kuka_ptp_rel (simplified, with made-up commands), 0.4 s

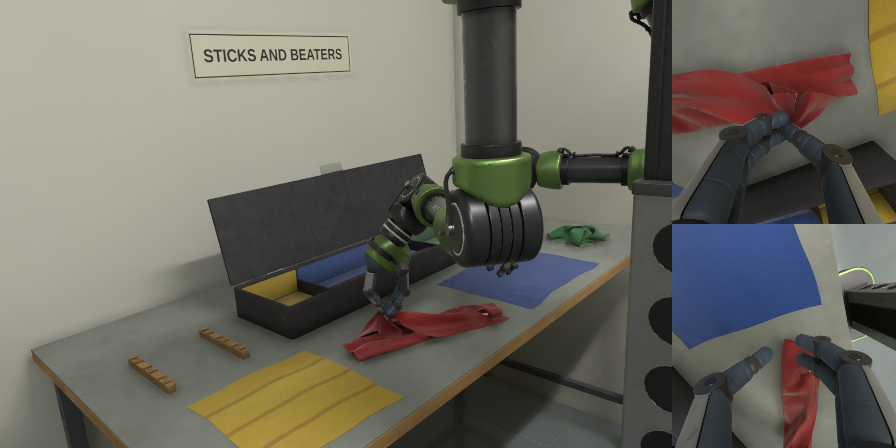R joints -14 -33 122 -23 -56 -144, 314 -199 892, 0 0 -100, -97 26 0, 25, tips 0 -21 145, 12 21 147, -12 21 147. L joints -38 -9 100 -44 -91 -83, 400 80 869, 12 0 -99, 52 85 6, 0, tips 0 4 145, 12 -4 147, -12 -5 148. Torso joints 750. Base. Camera -289 822 1295, 72 -65 -24, -68 -73 -8

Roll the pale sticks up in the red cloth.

R: GRIP(24.4)
L: PTP_REL {A1 1.53, A2 3.67, A3 -5.38, A4 1.36, A5 4.11, A6 -5.08}
